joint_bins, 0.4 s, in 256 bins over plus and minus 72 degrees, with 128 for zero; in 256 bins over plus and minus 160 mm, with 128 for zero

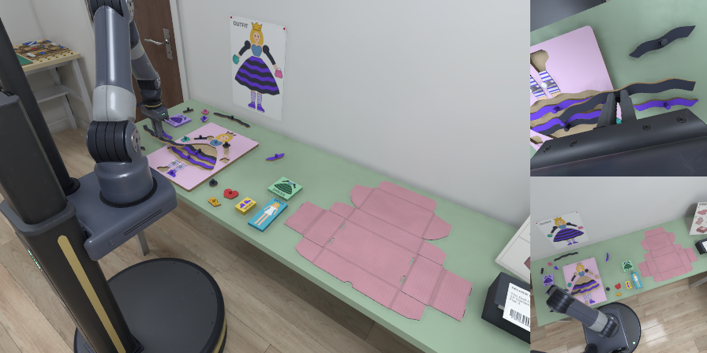R joints -41 42 100 1 38 39, 363 267 72, -1 1 -100, -1 100 1, 10. Torso joints 493. Base. Camera -288 -776 763, 63 48 -61, 62 -79 2

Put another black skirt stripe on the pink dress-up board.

147 120 146 128 118 109 1 128 128 128 128
